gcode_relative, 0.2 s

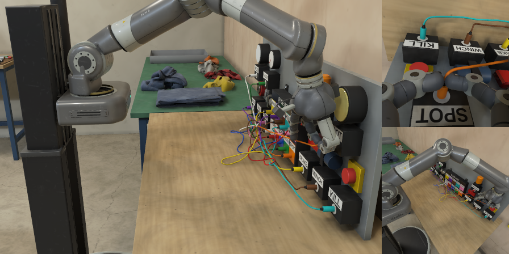R 675 -362 209, 28 14 -95, -13 99 10, 0, tips 0 -14 158, 30 95 176, 0 9 159, -30 105 172. Base. Camera 289 -1255 573, 6 95 -32, 100 -7 -1

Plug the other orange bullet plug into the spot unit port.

G91 G1 X-5.2 Y-0.4 Z0.4
M100 (base) 0.3 0.0 0.1
